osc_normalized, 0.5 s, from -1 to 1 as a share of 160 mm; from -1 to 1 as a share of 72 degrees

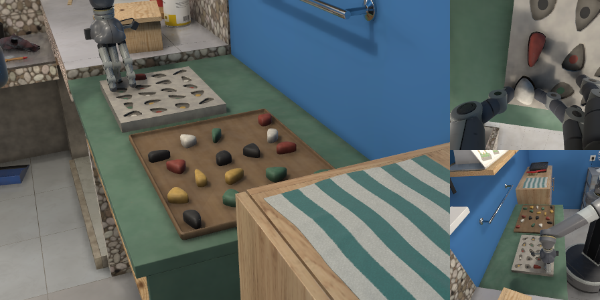R 703 110 56, 0 0 -100, -58 -82 0, 32, tips 0 -30 176, 30 94 177, 0 25 178, -30 96 176. Base. Camera -622 -1006 628, 78 44 -45, 46 -88 -5

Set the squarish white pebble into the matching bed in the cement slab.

[-0.005, -0.010, -0.029, 0.000, 0.000, -0.021, 0.59, 0.000, -0.055, 0.012, 0.000, 0.000, 0.000, 0.000, 0.080, 0.022, 0.000, 0.000, 0.002, 0.000, 0.000, 0.000]
